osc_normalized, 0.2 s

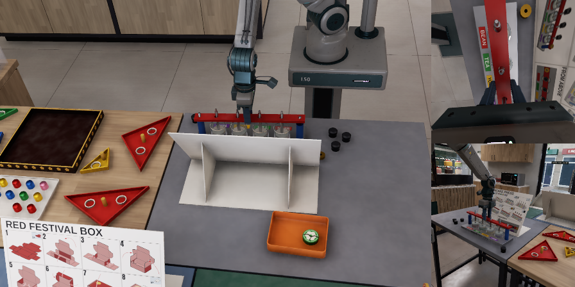R 458 -235 114, -1 1 -100, 100 2 0, 32. Base. Camera 1677 2 1202, -69 -20 -69, -19 98 -10

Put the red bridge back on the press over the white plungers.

[0.008, 0.009, 0.000, 0.000, 0.000, 0.000, 0.99, 0.000, 0.000, 0.000]
